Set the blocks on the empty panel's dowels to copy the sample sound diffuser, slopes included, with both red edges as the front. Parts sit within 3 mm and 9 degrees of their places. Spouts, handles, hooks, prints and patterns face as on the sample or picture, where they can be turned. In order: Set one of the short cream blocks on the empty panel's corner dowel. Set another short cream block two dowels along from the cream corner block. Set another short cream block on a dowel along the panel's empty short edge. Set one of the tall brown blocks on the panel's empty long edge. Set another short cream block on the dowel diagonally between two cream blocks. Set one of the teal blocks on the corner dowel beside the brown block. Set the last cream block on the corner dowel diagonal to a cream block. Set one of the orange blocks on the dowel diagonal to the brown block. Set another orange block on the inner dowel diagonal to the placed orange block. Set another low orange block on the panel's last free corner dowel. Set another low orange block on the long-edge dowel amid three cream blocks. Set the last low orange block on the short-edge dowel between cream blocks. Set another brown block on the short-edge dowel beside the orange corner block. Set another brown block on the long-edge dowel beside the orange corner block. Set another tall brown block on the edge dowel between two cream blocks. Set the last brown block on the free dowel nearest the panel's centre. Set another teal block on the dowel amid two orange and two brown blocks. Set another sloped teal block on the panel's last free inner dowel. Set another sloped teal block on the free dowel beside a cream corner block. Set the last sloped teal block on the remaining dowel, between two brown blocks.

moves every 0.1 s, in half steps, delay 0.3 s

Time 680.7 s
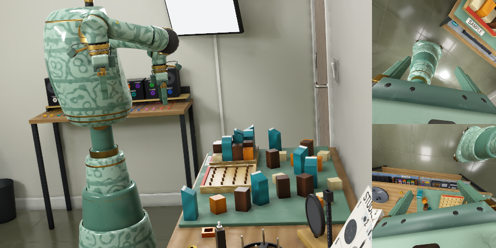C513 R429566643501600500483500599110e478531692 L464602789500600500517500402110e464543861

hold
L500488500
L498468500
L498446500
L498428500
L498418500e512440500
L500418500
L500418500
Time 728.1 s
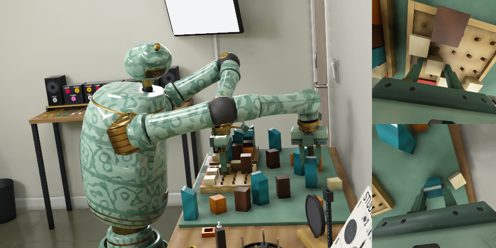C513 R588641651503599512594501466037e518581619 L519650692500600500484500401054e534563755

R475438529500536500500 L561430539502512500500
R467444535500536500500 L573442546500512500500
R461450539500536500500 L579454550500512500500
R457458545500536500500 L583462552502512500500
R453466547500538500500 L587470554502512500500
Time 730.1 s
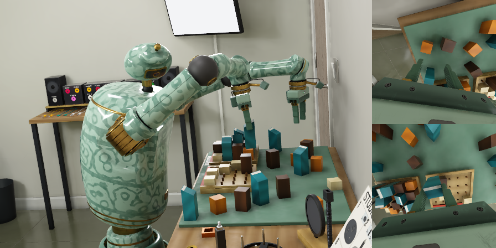C513 R543616696512599498490499400037e506551630 L601628744499600500443499418054e535577776

R498498500 L504536500
L500512500500502498500
hold
hold
hold
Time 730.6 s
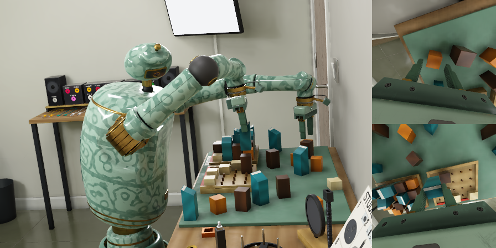C513 R540618698511599497484499401037e507552633 L606644747500600500438500422054e539589772

hold
hold
R496498500 L498498498
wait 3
R500504498500502498500
R500510498
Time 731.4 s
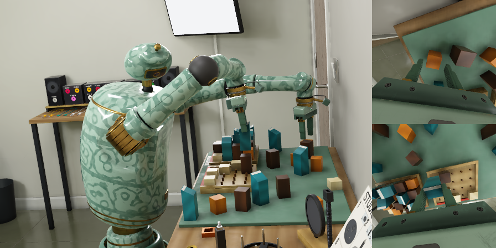C513 R540618698511599497484499401037e507552633 L606644747500600500437500422054e538589772

R498522498
R498534500
R500538500
R498538500
R498540500
R498538500
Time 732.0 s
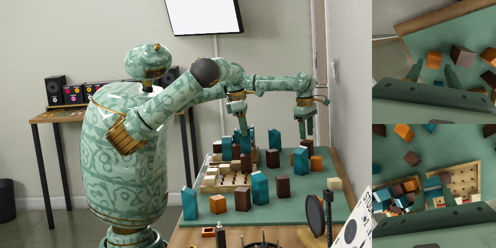C513 R540623698512599497483499401037e508554633 L606644747500600500437500422054e538589772

R498528500
R498518500
R498516500
R498518500
R500522500
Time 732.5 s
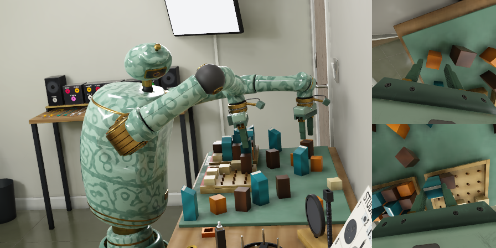C513 R540633698512599497483499401037e511559633 L606644747500600500437500422054e538589772

R500524500
R500520498 L500500500
hold
hold
R498508498
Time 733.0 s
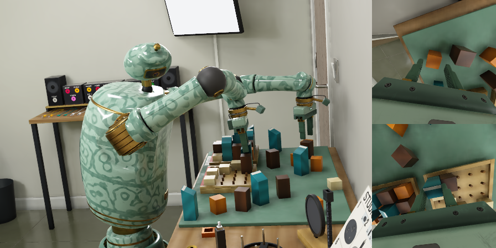C513 R540637698512599497483499401037e512561634 L606644747500600500437500422054e538589772

R498500498500500502517
hold
hold
hold
R498492500
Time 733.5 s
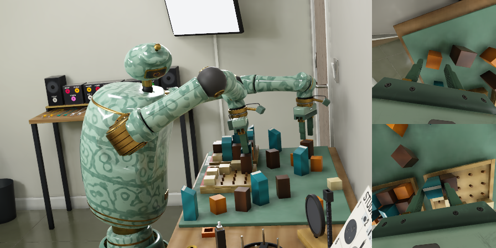C513 R540637698512599498483500401054e512561633 L606644747500600500437500422054e538589772

R500470500
R500444500
R500426500
R506422494500500498500
R533446469498498494500
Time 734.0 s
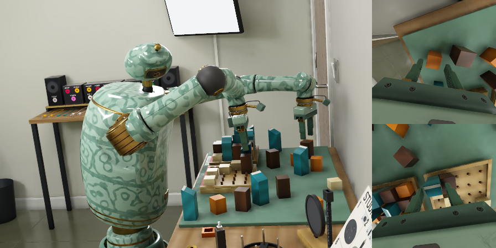C513 R540633698512599498483500401054e511560633 L606644747500600500437500422054e538589772

R559476445498494490500
R575492430498492488500
R578494426498494486500
R577494428498494486500
R577496428498494486500
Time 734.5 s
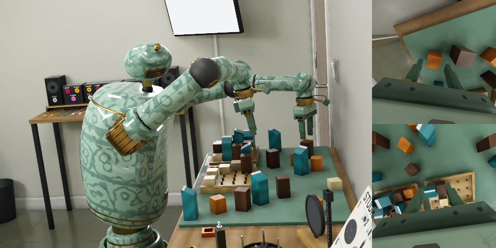C513 R547619692516599497485500401054e507553629 L606644747500600500437500422054e538589772

R579498428498492486500
R579500428498492486500
R577504430500494484500e505518474
R577512430500494484500
R575522432500494486500
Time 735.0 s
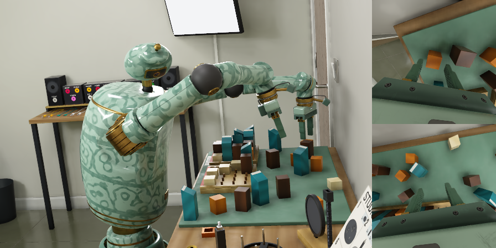C513 R572619670529596498493500400054e508556618 L606644747500600500437500422054e538589773

R573534432500494486500
R569546439500492484500
R561558445500492484500
R551570457500494486500
R541578467500494486500
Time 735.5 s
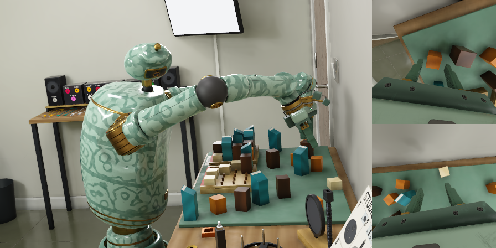C513 R591624653540592500498500400054e511565611 L606644747500600500437500422054e538589772

R524574481500494488500
R510558492502496492500
R502532500
R500510502500500498500
R498500502
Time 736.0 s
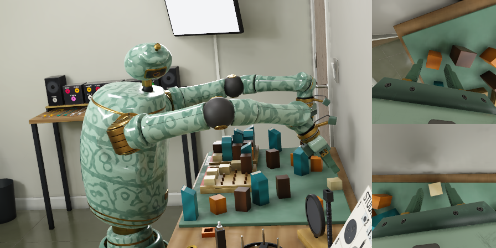C513 R604644642551586503505500400054e514580606 L606644747500600500437500422054e538589772

hold
R498500500
R498510500
R498522500
R498526500
R498524500
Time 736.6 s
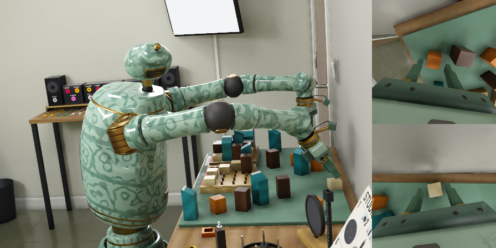C513 R605647642552585503505500400054e514582606 L606644747500600500437500422054e538589772

R498516500
R500508500
hold
hold
R498498502500500500460
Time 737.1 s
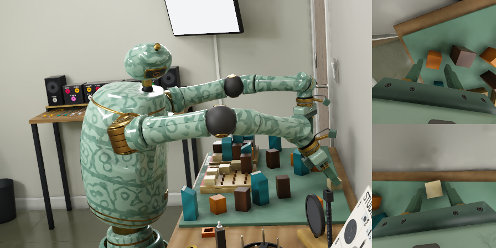C513 R604653642552585503505500400054e515586606 L606644747500600500437500422054e538589772

R498498502500500500460
R498498500500500500460
R498498500500500500490
R498494500500500500490
R496470502500494498490
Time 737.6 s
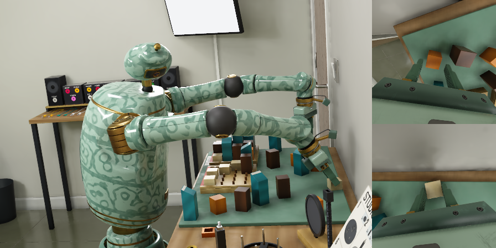C513 R605654642552585503505500400039e515586606 L606644747500600500437500422054e538589772

R490444506500488498500
R476424517500480500500
R465416527500474500500
R449418537500472502500
R437426545500470502500e469448475
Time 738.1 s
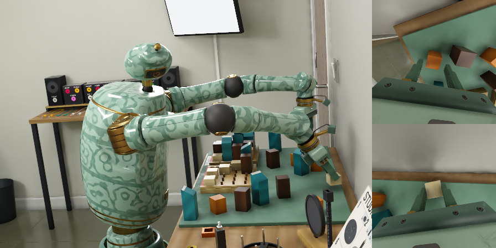C513 R604650643553585505508500400037e514583604 L606644747500600500437500422054e538589772

R429436550500468500500e469452477 Le498494500
R423446554500470500500
R417454556500470502500
R415464558500470502500
R413470560502470502500
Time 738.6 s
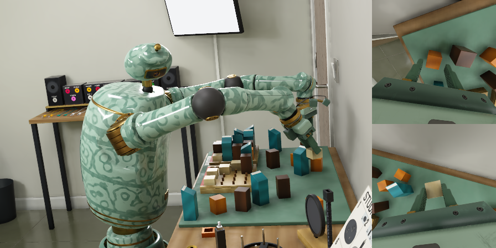C513 R589627653550585519536500407037e506569597 L606644747500600500437500422054e538588772

R411476562500470502500
R409480562500468502500
R409486562500468502500
R409492562502470500500
R407496562502470500500e494484506
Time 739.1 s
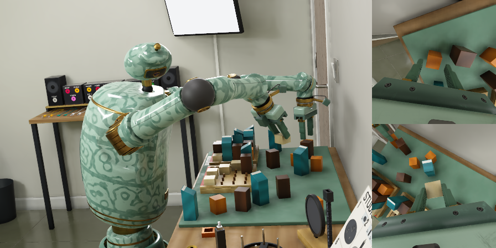C513 R566618668542585531560500420037e500562593 L606644747500600500437500422054e538588772

R405498562500470502500e500486512
R407502562500470502500e506492516
R407508562500468502500
R409514560500468502500
R413530556502470502500
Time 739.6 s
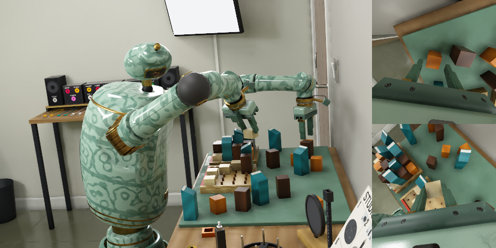C513 R541615684532585542580500440037e499558594 L606644747500600500437500422054e538588772

R419550552502470502500
R435570541500470500500
R451580531500472500500e535532531
R470574517502478502500e528538521
R484558506500484500500
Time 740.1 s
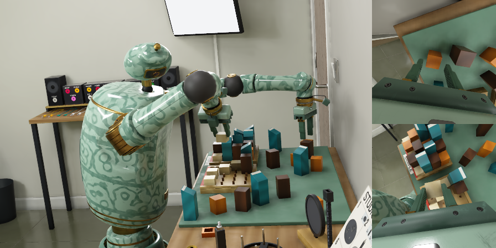C513 R518622699518585549594500466037e504559602 L606644747500600500437500422054e538588772

R494532502500492500500
R498510500500498500500
hold
hold
R500502498 L500508500
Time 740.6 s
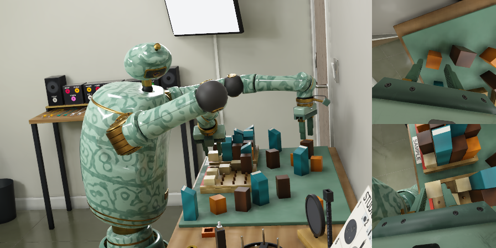C513 R510639704508585552599501483037e510567607 L606644747500600500437500422054e538588772

R502508498 L500514500
R500520498 L500516500
R500530500 L500516500
R498526500 L498516500
R498518500 L498516500
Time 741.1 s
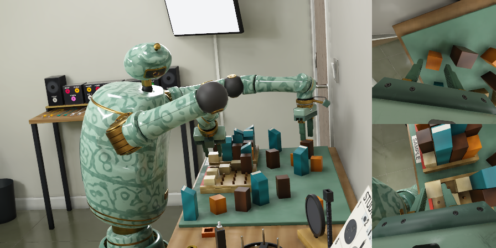C513 R511640703508585552599501483037e511568607 L606646747500600500437500422054e538589772

R498516500 L498516500
R498518500 L500516500
R498522500 L500512500
R498524500 L498506500
R498518500 L498502500
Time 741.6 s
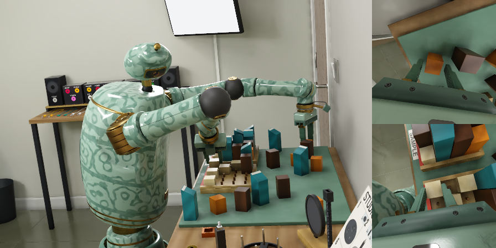C513 R511647703509585552599500483037e513573608 L606651747500600500437500422054e539591772

hold
hold
hold
R498506498
R498500498498500502517 L500498500500500500460
L500498500500500500460
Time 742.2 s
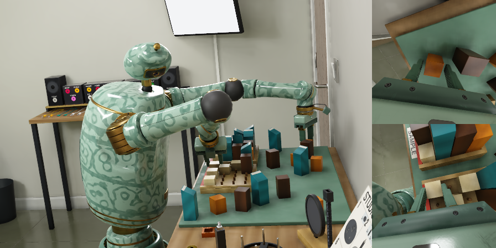C513 R511649704509584553599500483037e513575608 L606653747500600500437500422054e539592772

L500498500500500500460
L498498500500500500490
R500494500e498490502 L498494500500500500490
R502470500500502500500e490470500 L498470500500500500490
R504444492498506500500e480454488 L498442498
R519434466492516500500 L492414494500498498500
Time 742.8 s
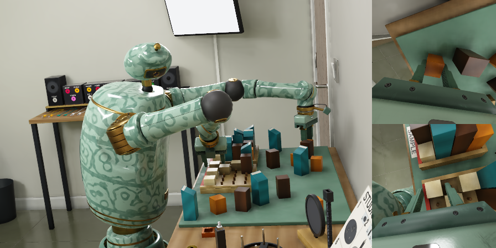C513 R511649703508585552599501483054e513575608 L606653747500600500437500422037e539592772

R537436439488526502500 L480404486500492500500
R550452419488530504500 L463410471500488500500
R556470407488530506500 L447422455500488500500e482442518
R558486401486530506500 L431436445500488502500
R558494401486530506500 L423448442500486502500
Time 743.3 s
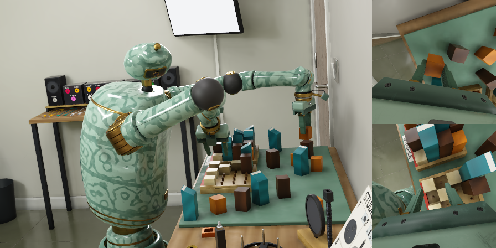C513 R514638698512587548597500475054e506564602 L605639746501600500438500421037e538584773

R560500401486532506500 L421460438500486502500
R560502399486532508500 L419468434498486502500
R560502397488532508500 L417474432498488502500
R558502399488532508500 L417478432500488502500
R558504399488532508500e486498488 L415484432500486502500
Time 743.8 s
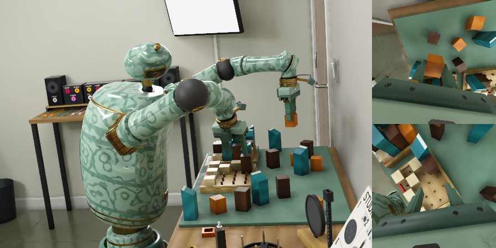C513 R530632673519592533586501448054e496562588 L589621732501600500448501414037e532570778

R558506399488530510500e492498494 L415490432500486502500
R558506399488530510500 L415496432498486502500
R558506399490532510500 L412498428498486502500
R556508399490532510500 L412498430500488502500
R556512397490532512500 L412500430500488500500
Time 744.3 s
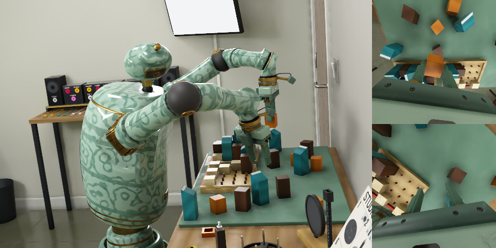C513 R548633643517597517565502424054e491562582 L565614712501600501461501408037e529560774

R556514399492532512500 L414508430498486500500
R554516401492530512500 L417518432498486502500
R554520403492530512500e540536519 L423536436498488502500
R550526409494530512500 L433552445498488502500
R539536429494524510500 L455558463498490502500
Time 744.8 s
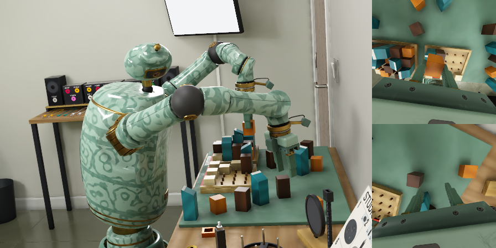C513 R562635619510599507543502410054e494566583 L544614694501600501472501404037e526551762

R525538453494516506500e530544519 L476554483500492500500e507508470
R512526478496510502500e514534506 L488534494
R502510492
L498502500
hold
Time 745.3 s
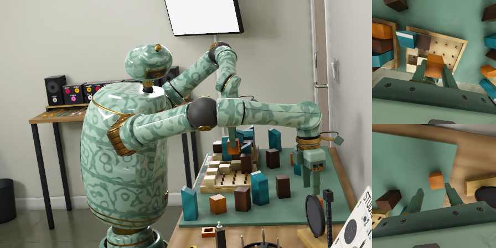C513 R576642597500600501518501402054e504577589 L528628680500600501483501401037e527551749

hold
hold
R500504500 L500502500498500500500
R500510500500498500500 L502510502
R500514500 L502522502498500502500
R498514500 L500532500
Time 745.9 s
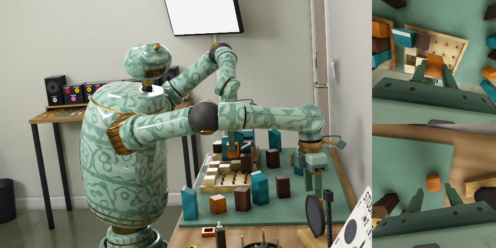C513 R576644596500600500516500401054e505578589 L527629680500600501484501401037e528552748

R498514500 L498538500500500500500
R500512500 L498540500
R500512500 L498540500
R498512502 L498536500
R498514502 L498528502
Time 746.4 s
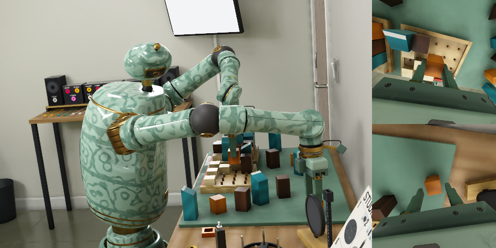C513 R576647595500600500517500401054e505580589 L528635680499600499484499401037e530556748

R498512500 L500518500
R498508500 L500516500
R500506500 L498518500
L498522500
L500524500
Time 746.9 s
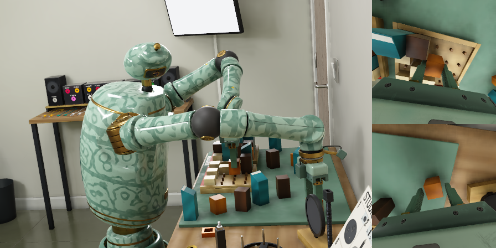C513 R576651596500600500517500401054e506582589 L527645680499600500484499401037e533560746

L500518500
hold
R500500500
hold
hold
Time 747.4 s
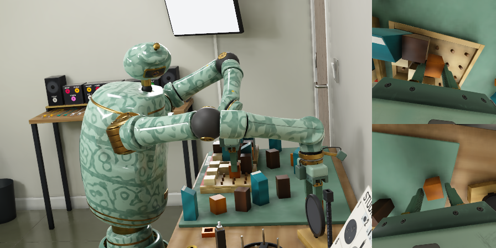C513 R576652596500600500517500401054e506583589 L527648680500600500484500401037e533562745

L500506500
R502500500500502500460 L500500500500500500517
R500498500500502500460
R498498502500500500460
R498498500500500500490 L498496502
R498494500500500500490 L498492502
R498472504500502500490 L500470500
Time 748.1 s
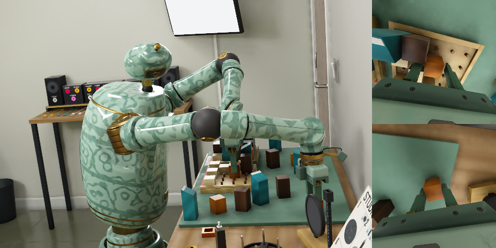C513 R577653595500600500516500401039e506583589 L527649680500600500484500401054e533562745

R494446508500504500500 L500440500
R481426524500506500500 L504414502500502498500
R469418539500508500500 L516402504500504498497
R457424553500508500500 L542408505500506498500
R449436563502508502500 L568424507500506496500
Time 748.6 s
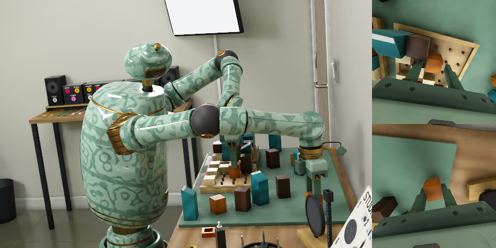C513 R576647596500600500514500401037e505579589 L528642680500600500484500401054e532558747

R443448571502508502500 L590454510500506496500
R440458577500508502500 L602482512500506496496
R438468579500510502500 L610496514500506496500
R436476581502510502500 L612500514500506494500
R436484583502508502500e488478504 L612502514500508494500
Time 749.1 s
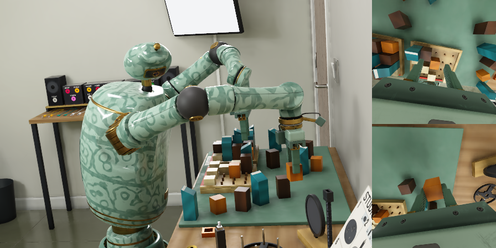C513 R564628611500600500507500400037e496566585 L542620682502600499478500402051e528553752

R434492585502508502500e492476510 L610502514500508494500
R434498585500508502500e498482512 L610502514498506494500
R434500583500508500500 L610504512498506494497
R434506583502510500500 L604524510500506494500
R434508585502510502500 L592548508500506492500
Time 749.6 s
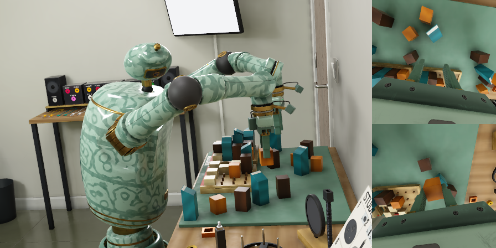C513 R547622633500600500499500400037e492559586 L572620686505600498472500404047e534563750

R434512585502508502500 L572574508500506492500
R434516585502508502500 L550590507500506494500
R436522581502508502500 L528586501500506494500
R442530575500508502500 L512568500
R455538557500506502500 L502538500
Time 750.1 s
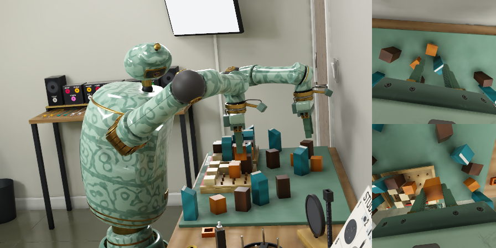C513 R531623652500600499491499400037e495556592 L597627689509600497467500406044e538578738

R471538537502504500500
R484524516
L498500498
hold
hold
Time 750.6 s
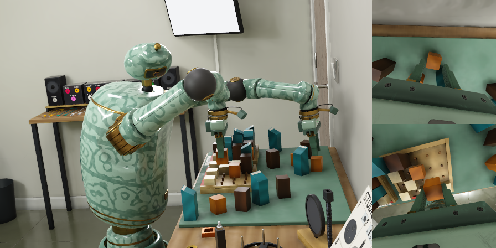C513 R516631671499600499484499401037e503558603 L602644690511599496464500407044e539586737

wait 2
R500504500500502500500 L500504502
R500512500498502502500 L500508502
R500524500 L500510500e498498500
R500534502 L500510500
R498540500e512516508 L500508500
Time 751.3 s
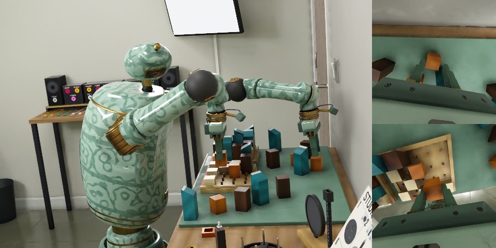C513 R515634672500600500483500401037e504559603 L602644689511599496464501407044e539587737

R498540500e510512508 L498510500
R498528500e508512502 L498510500
R498518500 L498510500
R498516500 L498510500
R498518500 L498510500
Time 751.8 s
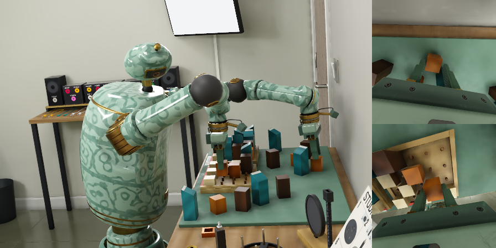C513 R515643672498600499483499401037e507562605 L602647689511599496464501407044e540587737

R500522500 L500508500
R498524500 L500504500
R498518500 L500502500
hold
hold
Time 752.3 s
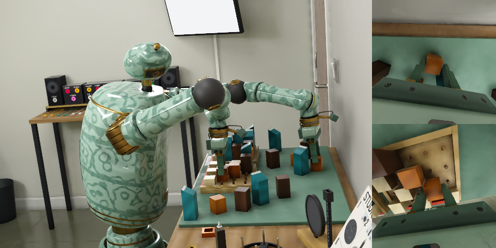C513 R515648672499600499483499401037e509565606 L602650689511599496464501407044e540589737

hold
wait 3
L502498502
hold
hold
hold
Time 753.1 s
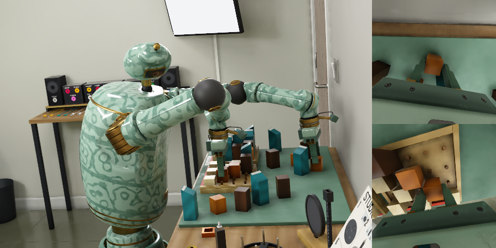C513 R515648672499600499483499401037e509566606 L602651689511599496464501407044e540589737

R500506500
R500502500500500500517 L500500500500502500460
R500500500 L500500500500502500460
L498498500500500500463
R498498500
R498494500 L500494500
R498472500 L500468500
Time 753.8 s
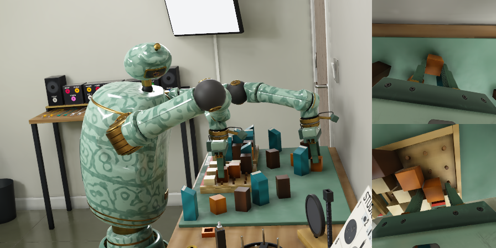C513 R515649672499600499483499401054e509566605 L602651690511599496463501407037e540589737

R498448498500502500500 L498438500
R496442486500508502500 L496412500
R493452472500514502500 L494398500500498500500
R491470450500524502500 L484394492500496500500
R487486432502532504500 L468398487500494500500
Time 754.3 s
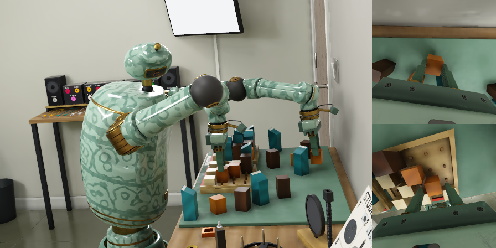C513 R515641671499600500482499402054e507563604 L602642690511599496463501407037e539586737

R484494424502534506500 L446412477500494500500
R486498424500536504500 L425432470500494500500
R486498426500536504500 L409464462500494502500
R486498424502536504500e437510439 L399488458500494502500
R486500422502536504500 L397500454500494502500
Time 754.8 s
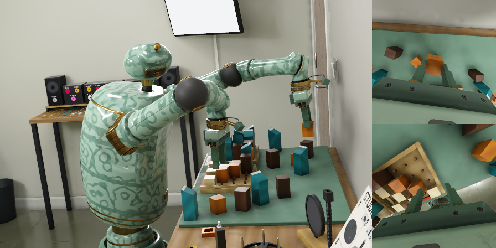C513 R513635655496600502457500410054e497561589 L593615685512599496467500406037e536572737

R486502424502534504500 L395502456500492502500
R488506426502534504500 L395502456500492502500
R488510424502536502500 L393502456498494502500
R488516426502536502500 L395504454498494502500
R489522432502532502500 L399510456500494502500
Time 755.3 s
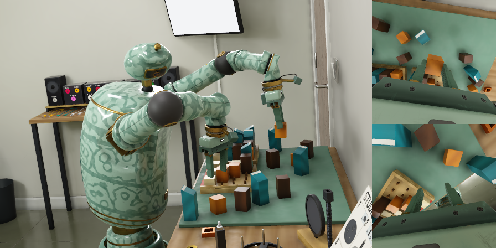C513 R510636634493600506429500429054e479566571 L567612673513599497473501404037e532561742

R493530450500526502500e459546475 L411536462500494502500
R495532470500520502500 L427568470500494502500
R500520486 L450590479500494502500
R500506496 L466598487498494500500
L480586492498496500500
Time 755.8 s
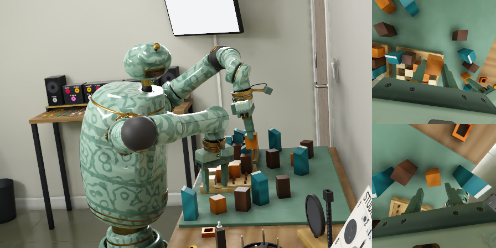C513 R507642617494599511412500453054e462577559 L541618662512599498479501402037e527554735

L490566498
L498536500500498500500
L498510500
hold
hold
